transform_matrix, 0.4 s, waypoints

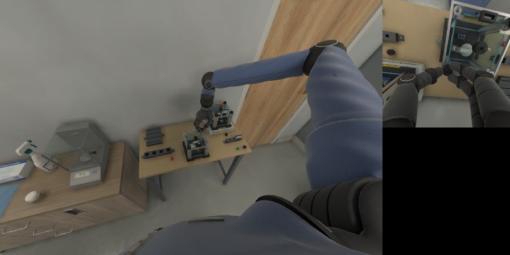R 706 -253 164, -1 6 -100, -9 99 6, 11, tips 0 -18 176, 15 17 178, -15 14 177. Base. Head -14 48. Camera 134 -27 856, 65 -16 -75, -25 -97 0
matrix: -0.996 -0.091 -0.010 0.706 -0.091 0.994 0.057 -0.253 0.005 0.058 -0.998 0.164; gripper: 0.011; thumb: 0.000 -0.018 0.176; index: 0.015 0.017 0.178; middle: -0.015 0.014 0.177
base: 0.000 0.000 0.000
head: -0.250 0.837

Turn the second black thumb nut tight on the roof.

matrix: -0.775 0.631 0.028 0.702 0.631 0.774 0.041 -0.253 0.004 0.049 -0.999 0.164; gripper: 0.000; thumb: 0.000 0.003 0.167; index: 0.015 -0.001 0.171; middle: -0.015 0.001 0.171
head: -0.249 0.838
